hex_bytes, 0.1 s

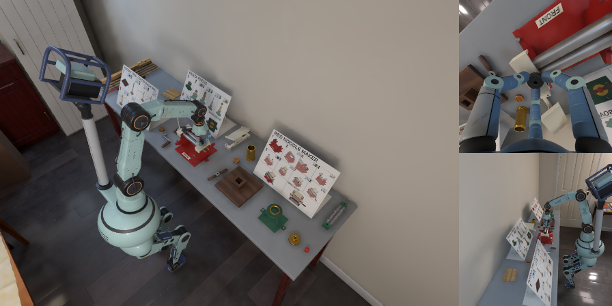R -184 1247 1160, 0 100 0, 30 0 95, 22, tips 0 -20 146, 17 10 146, -16 9 146. Base. Camera 1396, -1 76 65, 100 2 0

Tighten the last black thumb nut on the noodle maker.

8008008007FD7FEA8BF1E800800800800800800800800800800800800
